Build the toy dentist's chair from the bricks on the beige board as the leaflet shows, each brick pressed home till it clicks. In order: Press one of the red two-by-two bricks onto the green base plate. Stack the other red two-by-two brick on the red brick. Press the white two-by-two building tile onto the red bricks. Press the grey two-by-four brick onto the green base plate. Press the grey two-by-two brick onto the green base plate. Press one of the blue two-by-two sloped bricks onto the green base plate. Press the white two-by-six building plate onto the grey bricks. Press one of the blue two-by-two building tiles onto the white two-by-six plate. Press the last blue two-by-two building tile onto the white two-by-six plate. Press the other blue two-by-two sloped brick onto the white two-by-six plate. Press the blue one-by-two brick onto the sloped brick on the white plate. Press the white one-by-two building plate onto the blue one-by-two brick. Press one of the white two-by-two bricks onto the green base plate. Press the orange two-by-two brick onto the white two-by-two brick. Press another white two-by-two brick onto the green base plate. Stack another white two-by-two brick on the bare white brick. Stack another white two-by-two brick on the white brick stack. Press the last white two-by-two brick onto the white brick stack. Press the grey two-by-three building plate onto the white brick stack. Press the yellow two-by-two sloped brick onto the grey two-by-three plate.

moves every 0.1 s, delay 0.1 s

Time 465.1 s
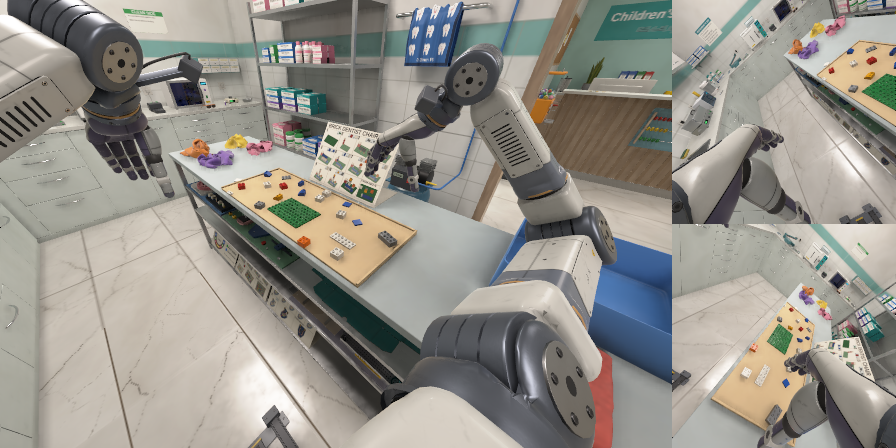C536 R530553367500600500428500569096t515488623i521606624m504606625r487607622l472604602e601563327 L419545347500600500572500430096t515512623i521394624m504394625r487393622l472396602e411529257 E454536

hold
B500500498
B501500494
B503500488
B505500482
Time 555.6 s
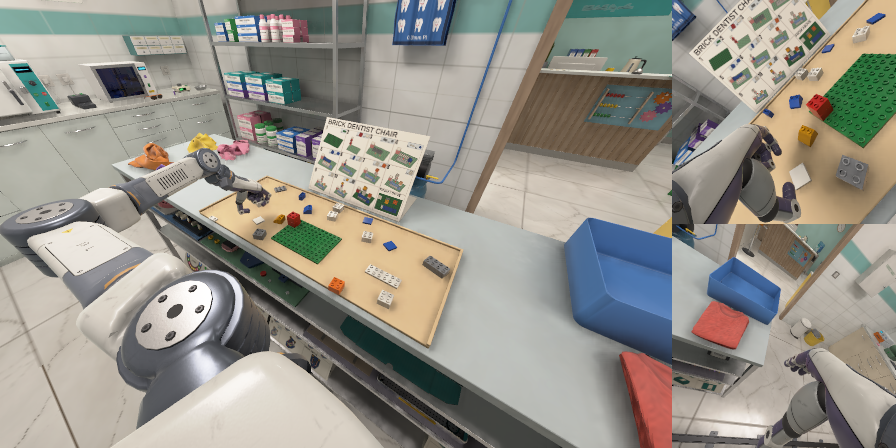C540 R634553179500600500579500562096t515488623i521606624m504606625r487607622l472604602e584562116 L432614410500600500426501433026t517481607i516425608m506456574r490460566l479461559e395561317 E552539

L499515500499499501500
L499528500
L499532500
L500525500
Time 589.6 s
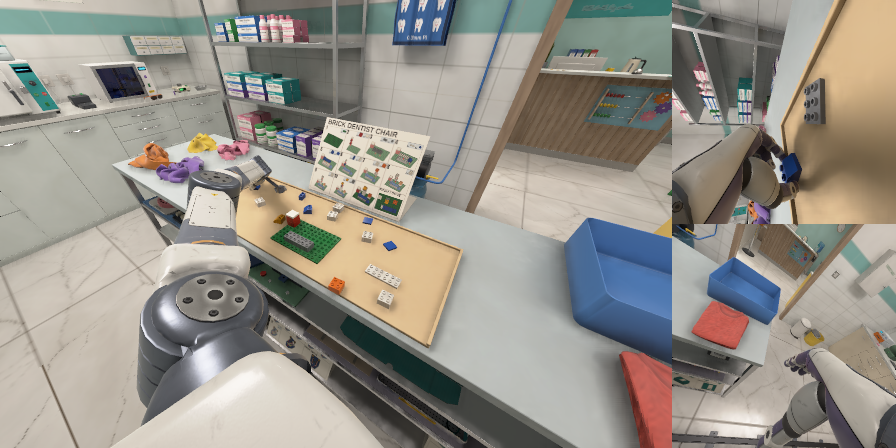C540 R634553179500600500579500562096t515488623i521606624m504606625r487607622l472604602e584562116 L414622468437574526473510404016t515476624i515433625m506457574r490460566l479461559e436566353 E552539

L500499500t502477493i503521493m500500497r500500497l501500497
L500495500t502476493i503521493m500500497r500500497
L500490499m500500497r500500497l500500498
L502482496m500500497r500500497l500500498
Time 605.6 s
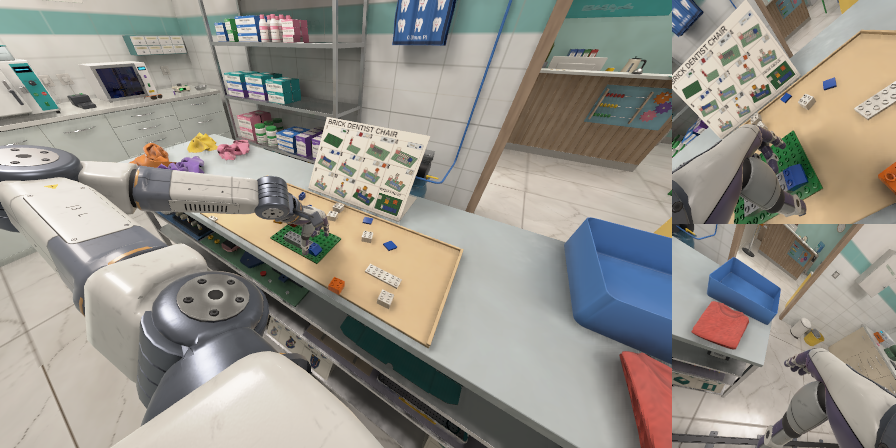C540 R634552179500600500579500562096t515488623i521606624m504606625r487607622l472604602e584562116 L486613370502600500444501417067t515509624i517397624m506456582r490460566l479461559e398540319 E552539

Lm500500493
Li499499500
hold
hold
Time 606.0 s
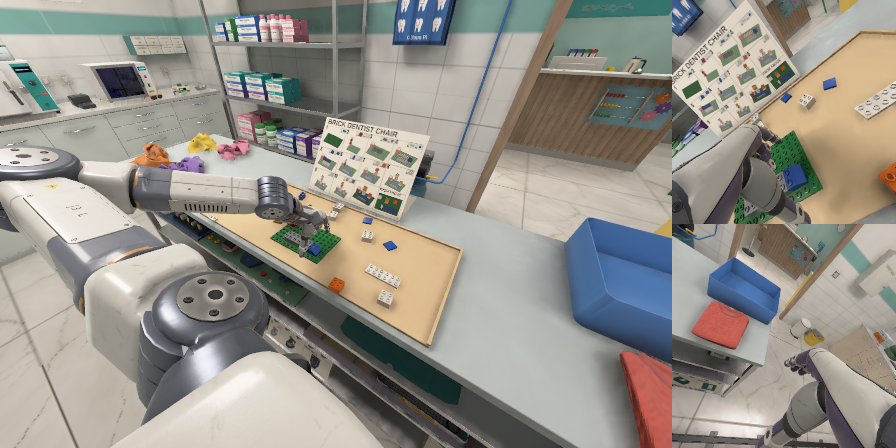C540 R634552179500600500579500562096t515488623i521606624m504606625r487607622l472604602e584562116 L486613370502600500444501417072t515512623i515394623m506456575r490460566l479461559e398540319 E552539

hold
L507496497t500496501i500503501
L515492494t500484501i500512502
L524491489500501501500t500485500
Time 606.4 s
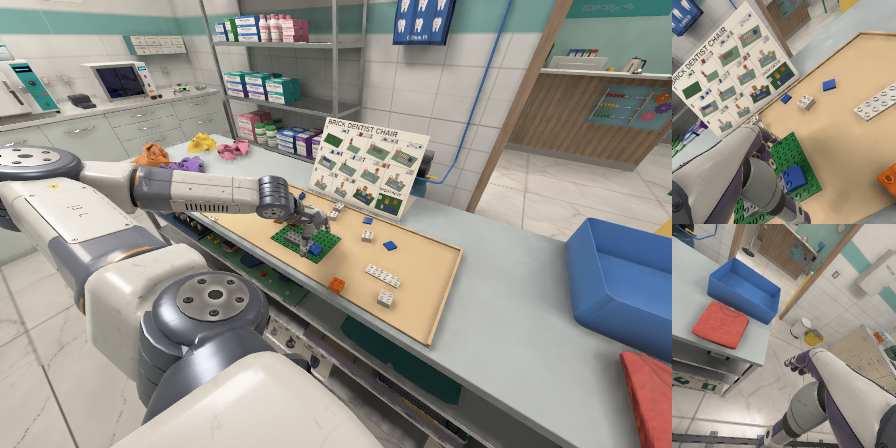C540 R634552179500600500579500562096t515488623i521606624m504606625r487607622l472604602e584562116 L490611369502600500444501417057t516502625i515403626m506456575r490460566l479461559e398541321 E552539

L530493486t500488496i500514496
L533495485t500491491i500511491
L534497485t500489484i501513483
L535498484500501500500t500490486i501511486
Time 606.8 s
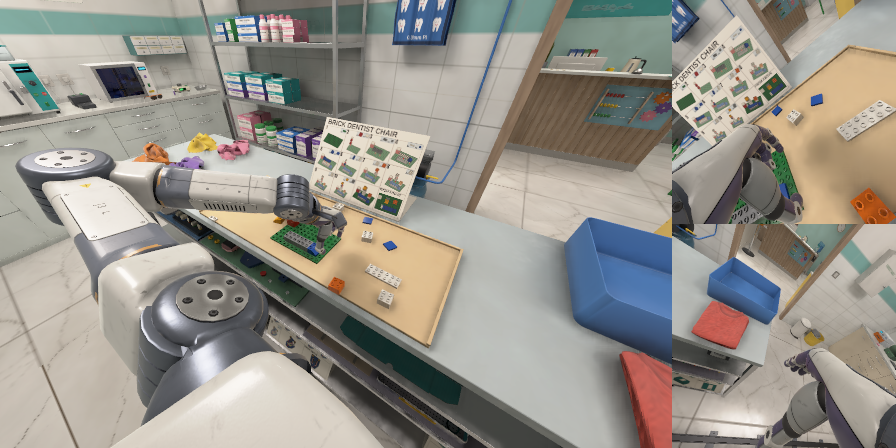C540 R634552179500600500579500562096t515488623i521606624m504606625r487607622l472604602e584562116 L501609363501600500443501418036t516489615i516418615m506456575r490460566l479461559e405546330 E552539

L535500484t499497498i500502500m500500499
L534501484t500490498i500507499m500500497r500500498l500499498
L534502484500501501500t500499499i500499499m500500499r500500501l501500500
L534502484t500492496i501508495m500500499r500500499l500500499
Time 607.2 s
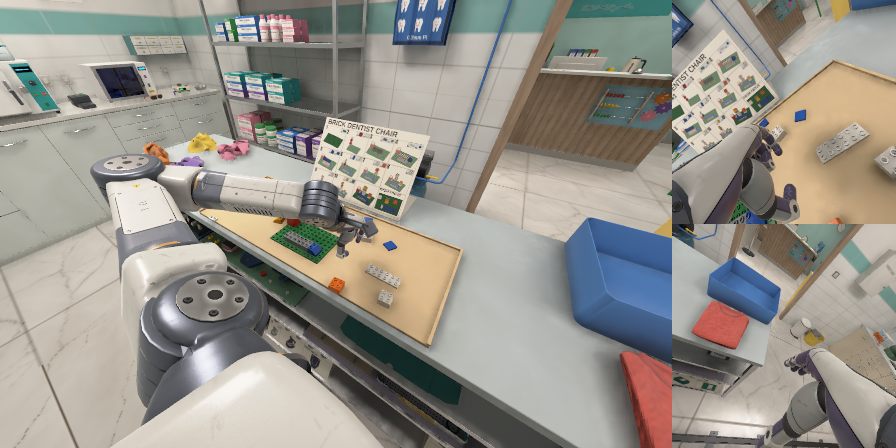C540 R634552179500600500579500562096t515488623i521606624m504606625r487607622l472604602e584562116 L514609357501600500442501418023t516479609i516426610m506456573r490460565l479461558e416554342 E552539

L534503484t502484493i503516491m500500497r500500497l500500498
L534505485t500502499i500499499m500500501r500500501l500500501
L532508485e540515521
L525510488r500500502e531511515
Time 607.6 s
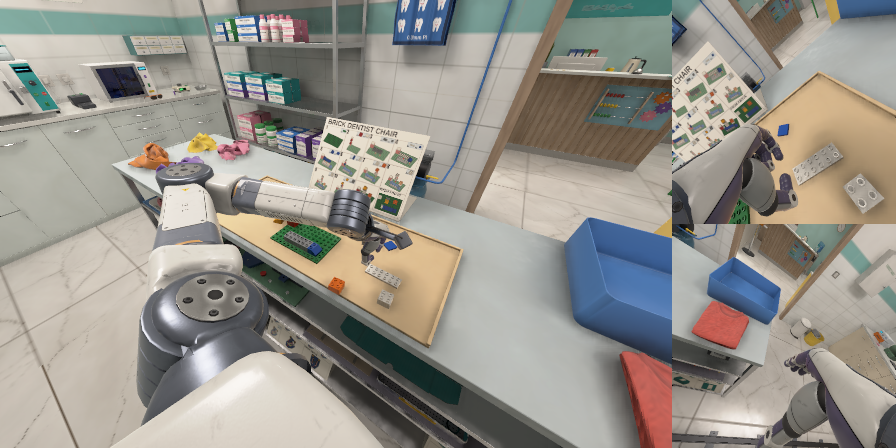C540 R634552179500600500579500562096t515488623i521606624m504606625r487607622l472604602e584562116 L528611351500600500442500419020t516477606i517428607m506456573r490460565l479461559e432562352 E552539

L517510492m500500501
L507508496
L502503499
hold
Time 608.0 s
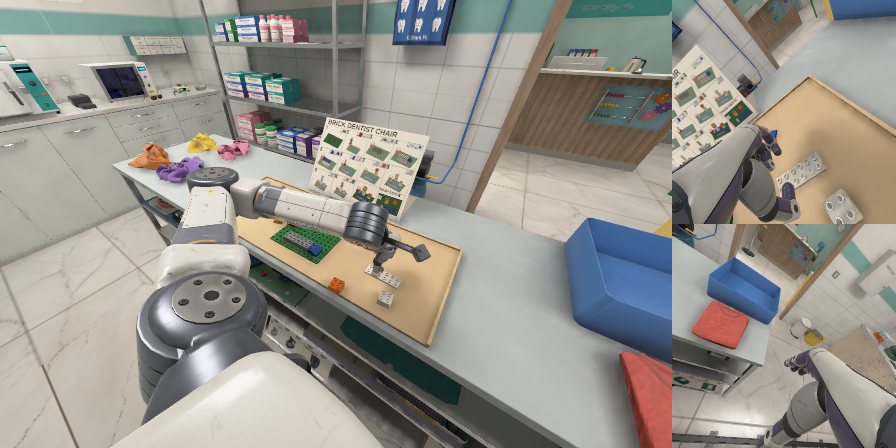C540 R634553179500600500579500562096t515488623i521606624m504606625r487607622l472604602e584562115 L532614349500600500442500419026t516481607i516425608m506456574r490460566l479461560e438564354 E552539

L500500499500501500500
hold
hold
L501515501
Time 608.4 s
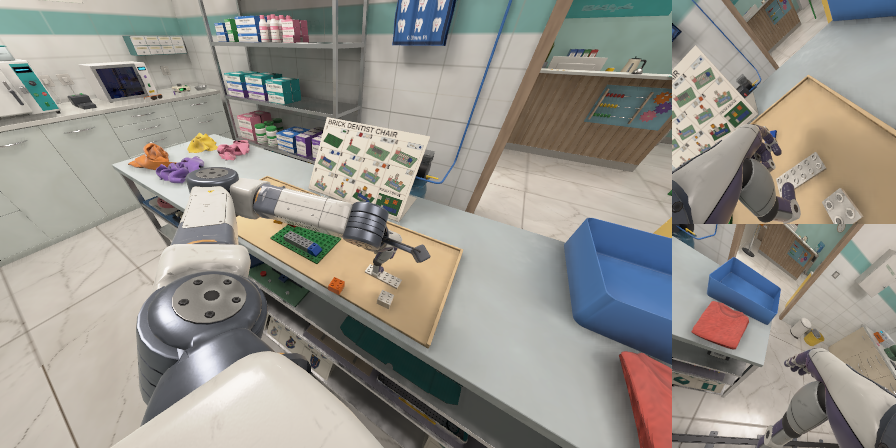C540 R634553179500600500579500562096t515488623i521606624m504606625r487607622l472604602e584562116 L532614348500600500441500419026t516481607i516425608m506456574r490460566l479461560e437564354 E552539

L501528501
L501532501
L500526500
L500517500
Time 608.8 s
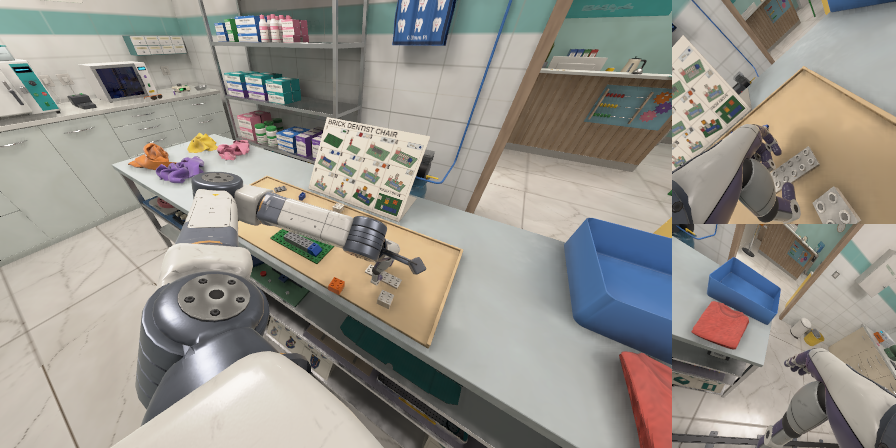C540 R634553179500600500579500562096t515488623i521606624m504606625r487607622l472604602e584562115 L533625349500600500441500419026t516482607i516425608m506456574r490460566l479461560e438567354 E552539

L499511500
L500505500
hold
hold
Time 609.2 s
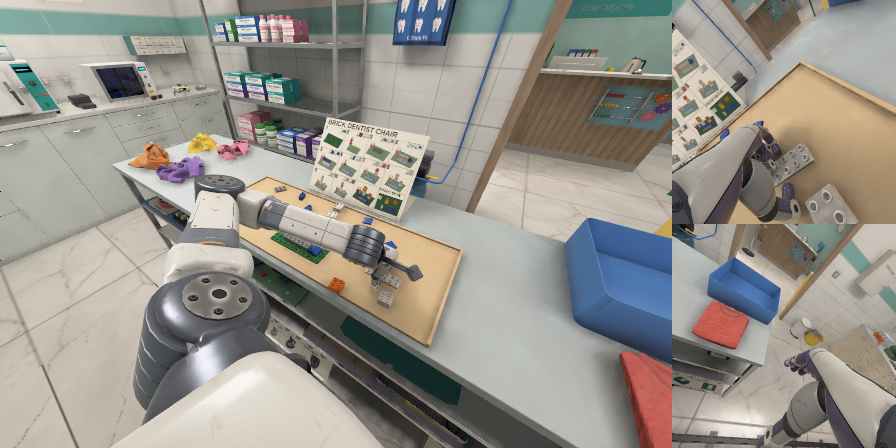C540 R634553179500600500579500562096t515488623i521606624m504606625r487607622l472604602e584562116 L533628349500600500441500419026t516482607i516425607m506456574r490460566l479461560e438568354 E552539

Lt501494500i501506500
Lt501495500i500502500
Lt501494498i501506498m500500498r500500499l500500498
Lt501490496i502510496m500500497r500500497
L500499500t501488496i502513495m500500497l501500497
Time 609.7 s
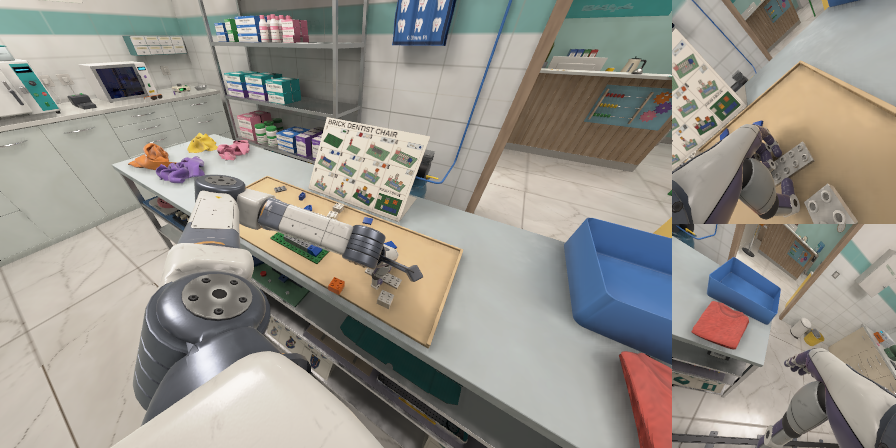C540 R634553179500600500579500562096t515488623i521606624m504606625r487607622l472604602e584562116 L532628349500600500441500419016t517474605i517431606m506456572r490460564l479461558e438568354 E552539

L500494500t501488497m500500497r500500497
L499486501t501487496i502512496m500500497r500500497l501499497
L494474504t501487495i502513496m500500497r500500497
L490466506t500486494i502514495m500500497r500500497l500500498
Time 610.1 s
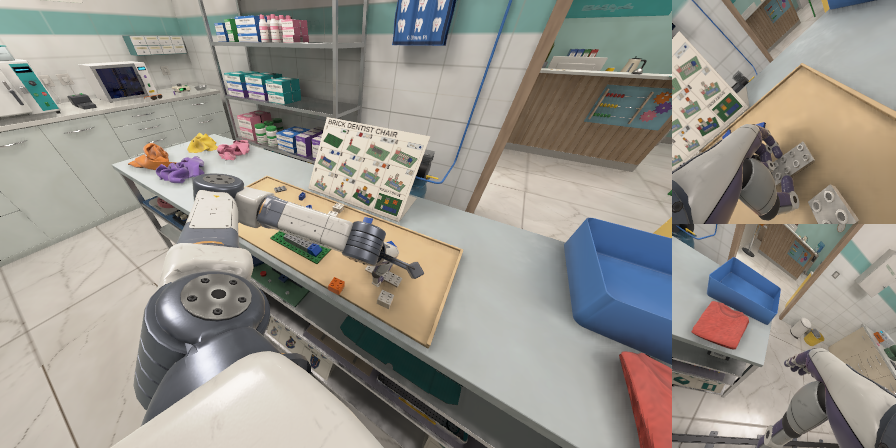C540 R634553179500600500579500562096t515488623i521606624m504606625r487607622l472604602e584562115 L532623349500600500441500419015t518473607i517431607m506456568r490460561l479460555e437566354 E552539

L491474505m500500497r500500497l500500498
L496489501
Lm500500497r500499498l500499498
hold
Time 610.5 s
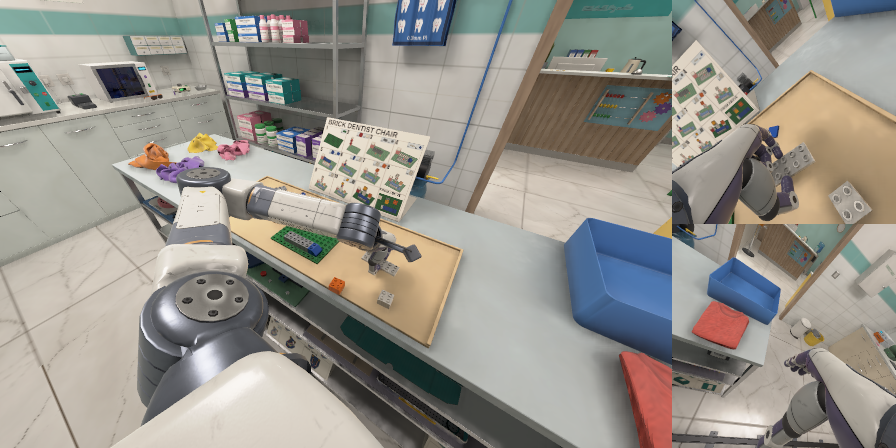C540 R634553179500600500579500562096t515488623i521606624m504606625r487607622l472604602e584562116 L529616350500600500441500419015t517473607i517431607m506456565r491460558l479460553e434564353 E552539

hold
L490494505499500500500m500499499r499499499l500499499
L478489511499500499500
L464488518499500498500
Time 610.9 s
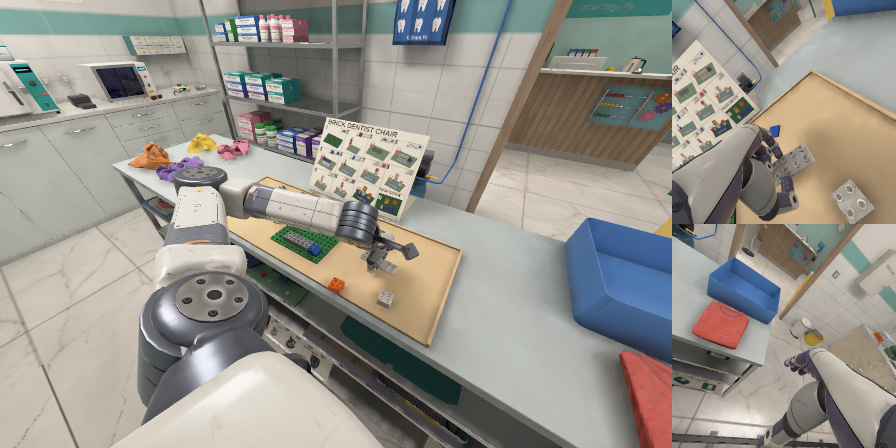C540 R634553179500600500579500562096t515488623i521606624m504606625r487607622l472604602e584562115 L524614353501600499441500419015t517473607i517431607m506455563r490458556l478459551e429561350 E552539

L456491522498500498500r500498499
L452494525498500498500
L451496526498500498500e453473457
L450499525
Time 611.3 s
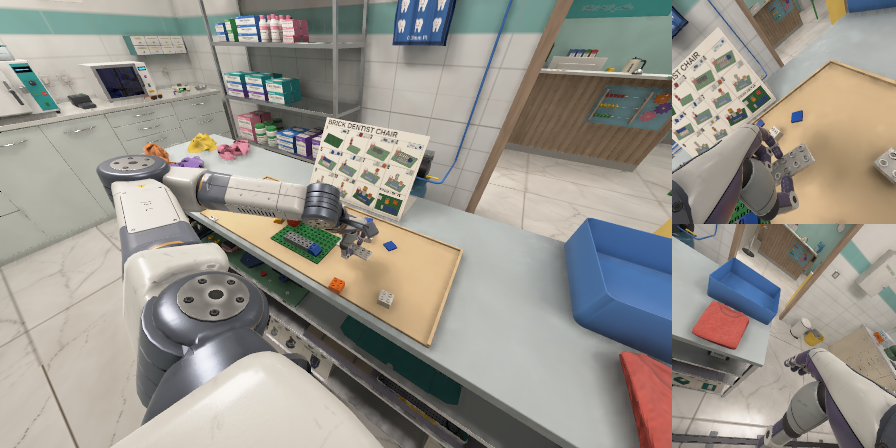C540 R634553179500600500579500562096t515488623i521606624m504606625r487607622l472604602e584562115 L508612362503600497441499419015t517473607i517431607m506455563r490457556l478459551e409549336 E552539

L451500525499500498500
L451502524498500498500
L451504525498500498500
L450506525499499498500e486484471
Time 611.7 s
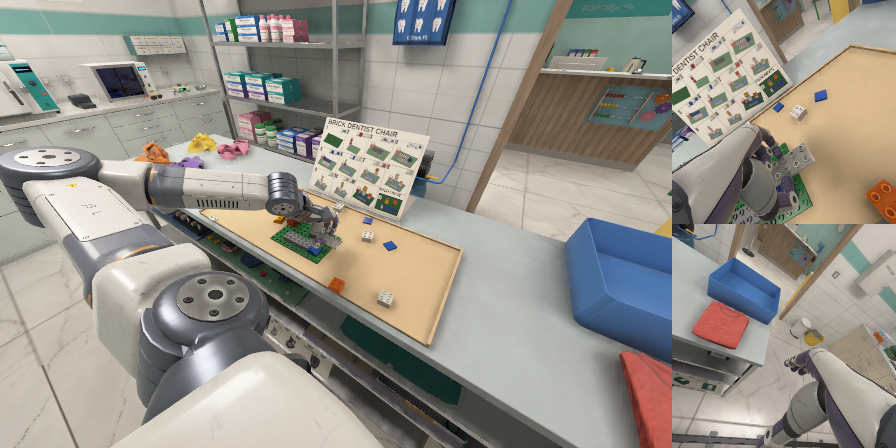C540 R634552179500600500579500562096t515488623i521606624m504606625r487607622l472604602e584562116 L488612371506600495441499419015t517473607i517431607m506455563r490457556l478459551e399540321 E552539

L453509524499499498500e489489477
L463512519
L474514513
L487511507
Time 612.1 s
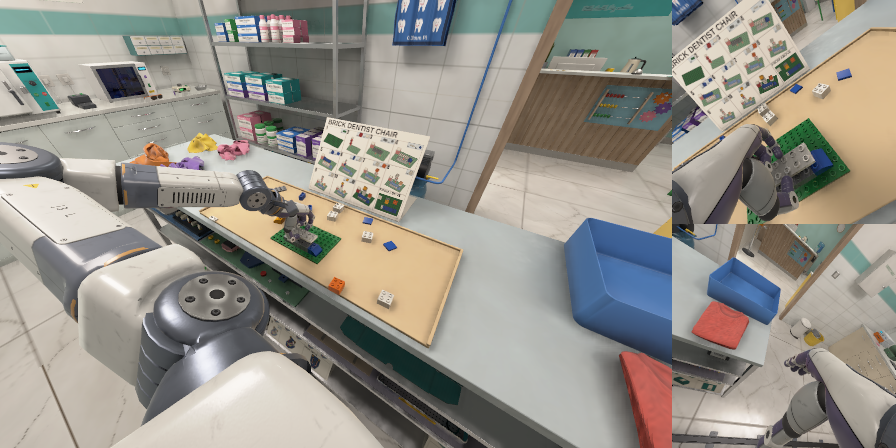C540 R634553179500600500579500562096t515488623i521606624m504606625r487607622l472604602e584562115 L473616379508600494441499419015t517473607i517431607m506455563r490457556l478459551e396537314 E552539

hold
hold
hold
hold
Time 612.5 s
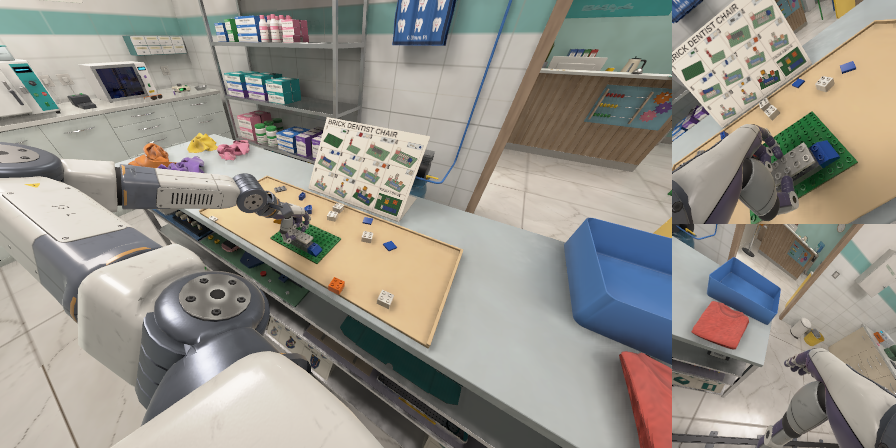C540 R634553179500600500579500562096t515488623i521606624m504606625r487607622l472604602e584562116 L472618380507600494441499419015t517473607i517431607m506455563r490457556l478459551e396537314 E552539

hold
L501504499501500502500t501483492i503517492
L501508498502499503500
L501507499t502482491i504518491
L500504501
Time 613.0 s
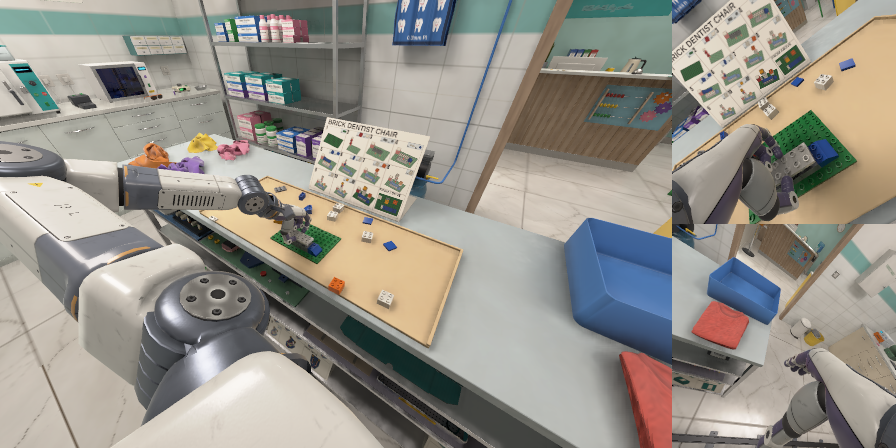C540 R634553179500600500579500562096t515488623i521606624m504606625r487607622l472604602e584562115 L472620380505600496442499419015t517473607i517431607m506455563r490457556l478459551e396538315 E552539

L499502501
L498501501
L498501499
L498501499
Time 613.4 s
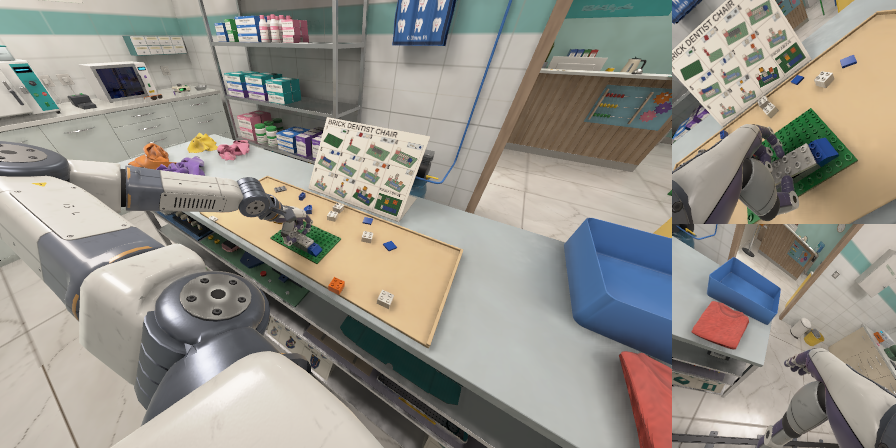C540 R634553180500600500579500562096t515488623i521606624m504606625r487607622l472604602e584562116 L472620380505600496442499418015t517473607i520432608m506455563r490457556l478459551e396537316 E552539

L499501498
L500501498
L501501499
L502501500t502483492i500517492
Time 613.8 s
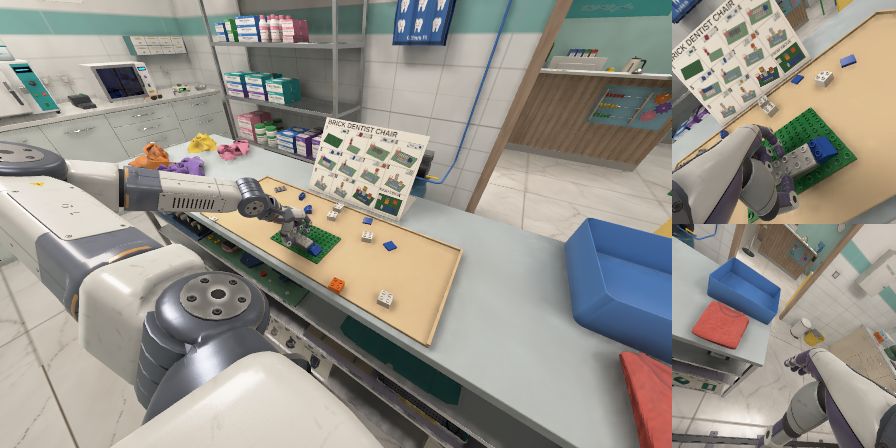C540 R634553180500600500579500562096t515488623i521606624m504606625r487607622l472604602e584562116 L471620379505600496442499418015t517473607i520432608m506455563r490457556l478459551e396537315 E552539

hold
L500502501
L499503501
L499504501
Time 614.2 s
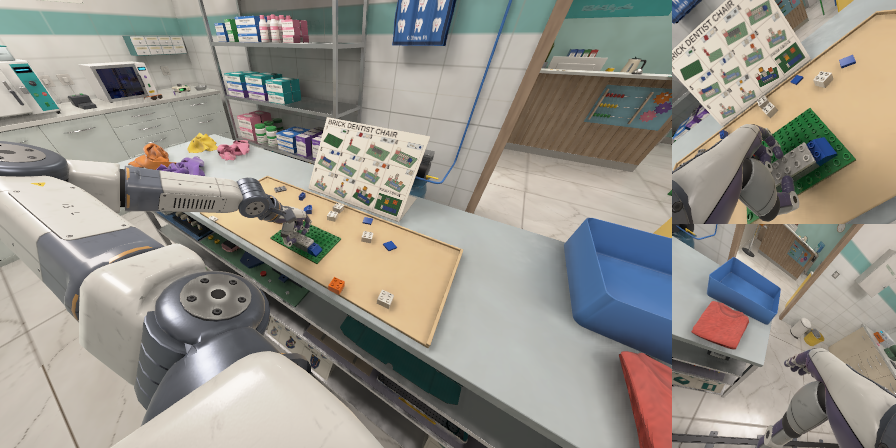C540 R634553180500600500579500562096t515488623i521606624m504606625r487607622l472604602e584562116 L472620380505600496442500418015t518474607i518432607m506455563r490457556l478459551e396537316 E552539

L499504500
hold
hold
L499502500
L499500500
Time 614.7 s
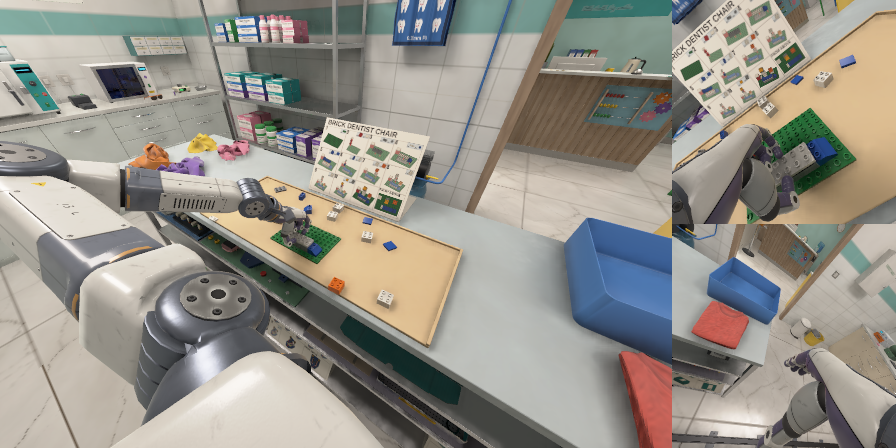C540 R634553180500600500579500562096t515488623i521606624m504606625r487607622l472604602e584562116 L472620380505600496442500418015t518474607i517432607m506455563r490457556l478459551e396537316 E552539

L500500500
L500500500500501500500
hold
L499500500
